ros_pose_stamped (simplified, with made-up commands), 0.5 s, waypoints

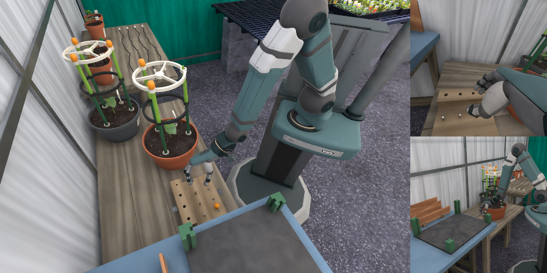R 423 -293 146, 44 12 -89, 27 -96 0, 38, tips 15 21 125, 24 74 126, 6 74 126. Base. Camera 756 -117 813, -61 -28 -74, -42 91 1
pose: {position: {x: 0.4231, y: -0.2927, z: 0.1459}, orientation: {x: -0.962, y: -0.133, z: -0.235, w: 0.031}}
gripper: {position: 0.0381}
thumb: {thumb_x: 0.0153, thumb_y: 0.0205, thumb_z: 0.1248}
index: {index_x: 0.0237, index_y: 0.0736, index_z: 0.1256}
middle: {middle_x: 0.0061, middle_y: 0.0737, middle_z: 0.1256}
base: {forward: 0.0000, left: 0.0000, turn_left: 0.000}

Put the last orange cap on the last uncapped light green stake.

pose: {position: {x: 0.4158, y: -0.2189, z: 0.0523}, orientation: {x: -0.951, y: -0.167, z: -0.257, w: 0.045}}
gripper: {position: 0.0387}
thumb: {thumb_x: 0.0154, thumb_y: 0.0203, thumb_z: 0.1248}
index: {index_x: 0.0240, index_y: 0.0742, index_z: 0.1255}
middle: {middle_x: 0.0060, middle_y: 0.0740, middle_z: 0.1257}
